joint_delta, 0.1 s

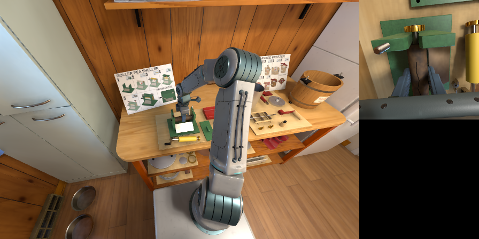R joints 23 36 30 106 -25 44 -70, 558 1 102, 0 0 -100, -100 -1 0, 31. Torso joints 492. Base. Camera 1 135 722, 66 -13 -74, -20 -98 0

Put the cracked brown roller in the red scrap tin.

R514470518490522538483469 B500500500
